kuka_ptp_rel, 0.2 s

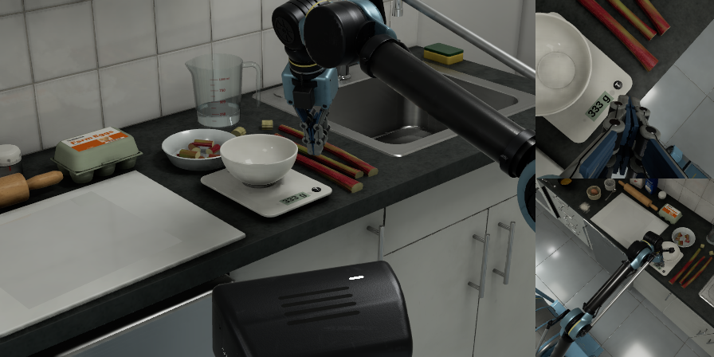R joints -90 43 75 -16 82 61, 331 904 142, 27 15 -95, 50 -87 1, 0. Camera -666 -202 766, 56 71 -43, 78 -63 -1

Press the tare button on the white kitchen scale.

PTP_REL {A1 1.03, A2 2.55, A3 1.52, A4 0.15, A5 -0.30, A6 -1.00}
